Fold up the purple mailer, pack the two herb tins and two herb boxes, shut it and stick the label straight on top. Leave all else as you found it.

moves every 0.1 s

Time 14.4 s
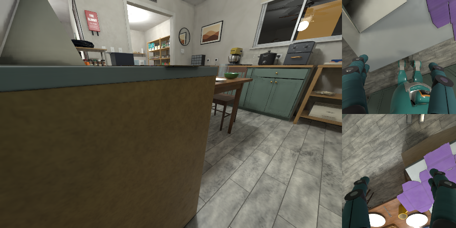C523 R550456349500600500402500482126t500425646i512574647m488574647e596431300 L448471299500600500599500517126t500575645i512426647m488426647e385447275

hold
R500497500 L500497500
R500491499e500492499 L500491500e501493500
R500483499501500500500e500483497 L500483499501500500500e501484498
R500476499e498478497 L500477499e501478496
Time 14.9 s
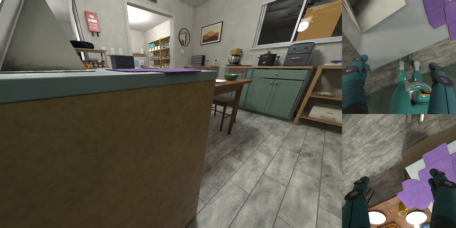C523 R550455348500600501402500482126t500425646i512574647m488574647e596432299 L448470299500600501599500517126t500575645i512426647m488426647e385448274

R500472499e496477498 L500473499e503476497
R500472499e496476497 L500473500e503475497
R500478500e498479497 L500478500e502478496
R500479500501500500500e498479497 L500480499e501479496
R501480500e499480497 L500480500501500500500e501479495
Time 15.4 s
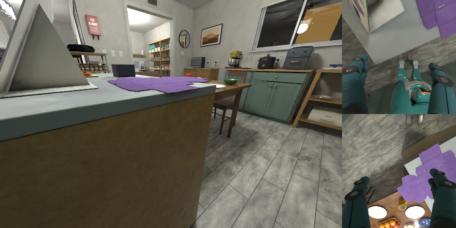C523 R550453346500600502402500482126t500425646i512574647m488574647e594430296 L448468297500600501599500517126t500575645i512426647m488426647e387446270

R500481499e498481497 L500481500e502481496
R500483500e497482498 L500482500e502482496
R500485501499500500500e497484498 L500485500e502484496
R500489502e498484497 L500488501499500500500e502485495
R500498502499500500500e499489498 L500496502e501490495
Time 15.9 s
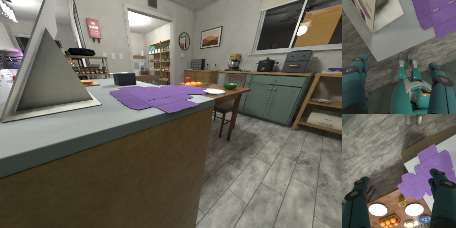C523 R551457345500600501402500483126t500425646i512574647m488574647e593434293 L448472295500600501599500516126t500575645i512426647m488426647e388450266

R500503502499500500500 L500503502499500500500
R500503501
hold
hold
R500498499
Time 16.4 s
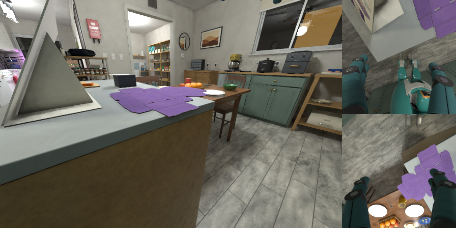C523 R551460345500600500402500483126t500425646i512574647m488574647e593435293 L448475296500600500599500516126t500575645i512426647m488426647e388451266

R500503500501502503500t500508500i500492500m500492500
R500512501503506510500t500512500i500488500m500488500e520503490
R500518501504508515500t500511500i500489500m500489500e530507484 L500499500
R501518500505509516500t500509499i500490499m500490499
R500518500505509516500t500507500i500489500m500489500
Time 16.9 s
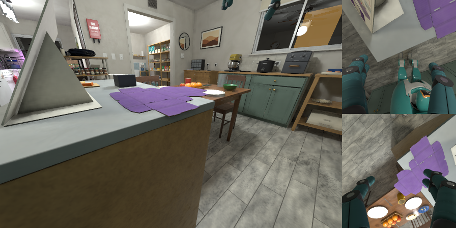C523 R550467345479597508402479494103t500439646i512559647m488559647e604438287 L448474296500600501599500516126t500575645i512426647m488426647e388450266

R500519500505509517500t500506500i500489500m500489500
R500520500505509517500t500506500i500488500m500488500
R500519500505509516500t500507500i500489500m500489500
R500519500504509516500t500507500i500489500m500489500
R500519500504509516500t500508500i500488500m500488500
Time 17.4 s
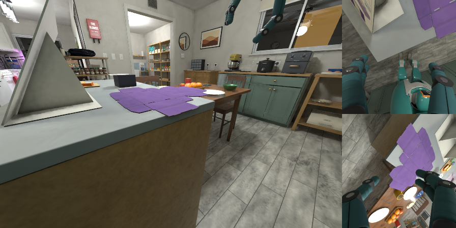C523 R549478346453585522414450508076t500449646i512542647m488542647e619445276 L448474296500600501599500516126t500575645i512426647m488426647e388450266

R500520501505509516500t500508500i500488500m500488500
R500520500505509516500t500509500i500488500m500488500
R499519500505508516500t500509500i500488500m500488500
R499520500505508516500t500509500i500495500m500495500
R499520500505509516500t500512500i500495500m500495500
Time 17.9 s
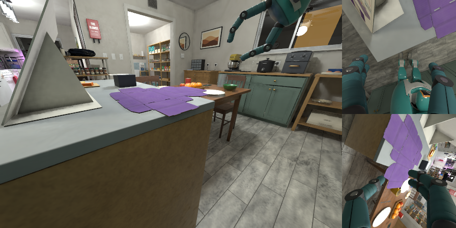C523 R548488346436567537432428515050t500460646i512528647m488528647e628449263 L448474296500600500599500516126t500575645i512426647m488426647e388450266

R499520500505509517500t500512500
R498520500505508517500t500503499i500496499m500496499
R498520500505509516500t500512497i500489497m500489497
R498517500504508513500t500503499i500498499m500498499
R498512500503506509500t500512497i500493498m500493498
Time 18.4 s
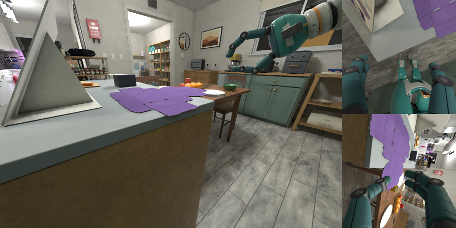C523 R547499347427542554461410517029t500475644i512520645m488520645e631451257 L448474296500600500599500516126t500575645i512426647m488426647e388450266

R497509500502504507500t500499501i500505501m500505501
R497508499502503506500
R497508499502503506500t500496502
R496509498502503506500i500503501m500503501
R493512496502504506500
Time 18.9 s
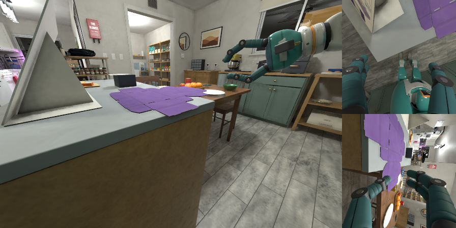C523 R545504346427531560473405516034t500474645i512525646m488525646e633458257 L448474296500600501599500516126t500575645i512426647m488426647e388450266

R491514493502505507500
R490516492502505508500
R486515489502504506500
R480513484501503503500e499536496
R475513480499502500500e497526500
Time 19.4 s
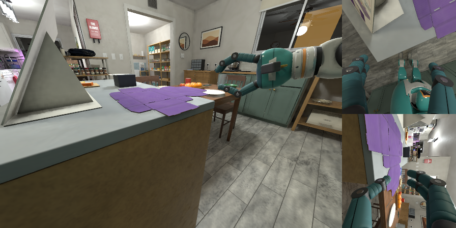C523 R537511339429523567483403516034t500474645i512525647m488525647e635483253 L448474296500600500599500516126t500575645i512426647m488426647e388450266

R473512479499502499500e495524503
R473512478499501499500e493525504
R474513478499501499500e491527504
R474513478499501499500
R474512479498501499500
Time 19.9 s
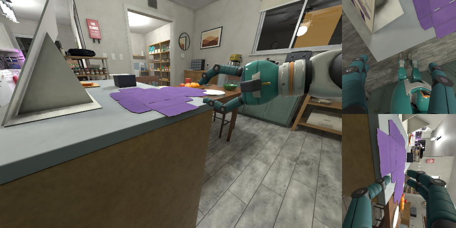C523 R522519327431526568482403518034t500474645i512525647m488525647e631498255 L448474296500600501599500516126t500575645i512426647m488426647e388450265

R474512479498501499500
R474512479499501498500
R474512479499501498500
R474513478499501499500
R481509484
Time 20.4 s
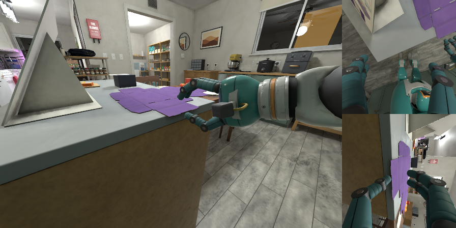C523 R508525316433529569480404521034t500474645i512525647m488525647e620517257 L448474296500600500599500516126t500575645i512426647m488426647e388450265

R492503493
hold
hold
R500502501t500501500i500499500m500499500
R496508504499500499500t500505500i500495500m500495500
R492514506
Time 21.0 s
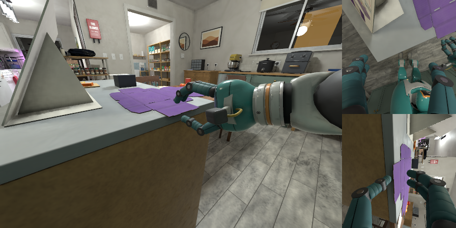C523 R507527316434530569479404521032t500475645i512524647m488524647e617520257 L448474296500600501599500516126t500575645i512426647m488426647e388451266

R492513508t500505500i500495500m500495500
R493509507t500505500i500495500m500495500
R495504505t500505500i500495500m500495500
Rt500505500i500495500m500495500
Rt500505500i500495500m500495500
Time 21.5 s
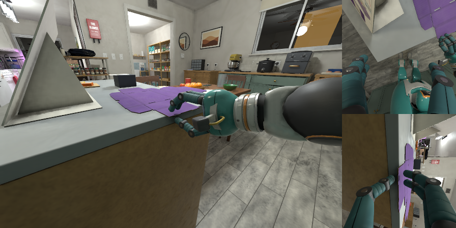C523 R503531319434530569479405521017t500483645i512517647m488517647e614523258 L448474296500600501599500516126t500575645i512426647m488426647e388451265

R500500500t500505500i500495500m500495500
Rt500505500i500495500m500495500
Rt500505500i500495500m500495500
Rt500505500i500495500m500495500
Rt500505500i500495500m500495500
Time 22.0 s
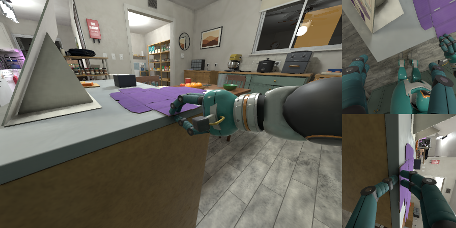C523 R503531319434530569479405521003t500490646i512510647m488510647e614523259 L448474296500600501599500516126t500575645i512426647m488426647e388451265

Rt500501500i500495500m500495500
R501500500t500506497i500495498m500495498
R507500502500498500500t500518490i500487493m500487493e510489501
R514500504500496500500t500529482i500479488m500479488e519478500
R521500505500494500500t500531480i500477487m500478487
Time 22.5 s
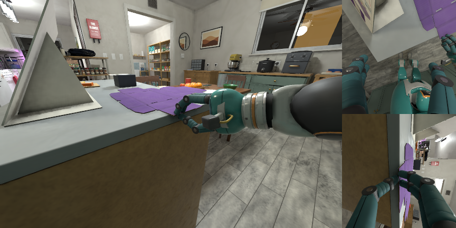C523 R507531320431530566478404520000t500492645i512507646m488506646e618519259 L448474296500600501599500516126t500575645i512426647m488426647e388451265

R526500506500493500500m500478488
R525501506499493500500
R520501505499494500500
R511501503
R504500501
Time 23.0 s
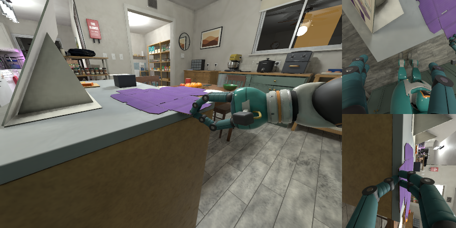C523 R517531322425530559477405519000t500492645i512507646m488506646e628504256 L448474296500600501599500516126t500575645i512426647m488426647e388451265

hold
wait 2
B500498501
B500495503
B499492506
B499489509
